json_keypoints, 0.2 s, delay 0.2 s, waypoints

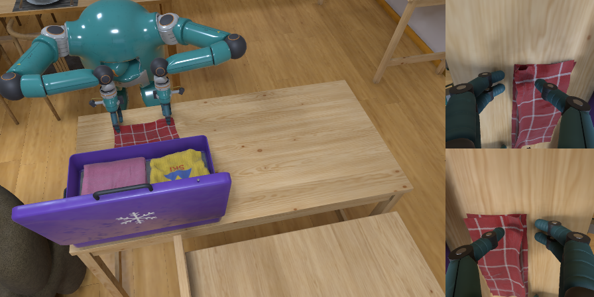R 399 -46 28, 16 -1 -99, -99 0 -16, 47, tips 0 -33 145, 12 31 146, -12 31 146. L 398 161 28, 17 -1 -99, 99 0 17, 47, tips 0 33 145, 12 -31 146, -12 -31 147. Base. Camera 1424 168 1097, -60 14 -79, 21 98 1
{"right": {"points": [380.4, -45.2, 146.1, 432.4, -45.8, 32.9, 366.3, -46.0, 22.3], "thumb": [0.0, -32.7, 145.1], "index": [11.5, 31.3, 146.4], "middle": [-11.5, 31.3, 146.2]}, "left": {"points": [377.9, 161.3, 146.3, 430.9, 160.6, 33.6, 365.1, 160.4, 22.4], "thumb": [0.0, 32.6, 145.4], "index": [11.5, -31.2, 146.4], "middle": [-11.5, -31.2, 146.6]}, "base": [0.0, 0.0, 0.000]}

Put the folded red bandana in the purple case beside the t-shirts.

{"right": {"points": [380.3, -45.9, 148.7, 426.8, -46.1, 33.1, 360.2, -46.1, 25.7], "thumb": [0.0, -32.9, 144.9], "index": [11.5, 31.4, 146.5], "middle": [-11.5, 31.6, 146.3]}, "left": {"points": [377.8, 161.7, 149.0, 425.2, 160.8, 33.8, 358.7, 160.6, 25.9], "thumb": [0.0, 32.9, 145.2], "index": [11.5, -31.6, 146.5], "middle": [-11.5, -31.3, 146.7]}, "base": [-0.6, -0.4, 0.000]}
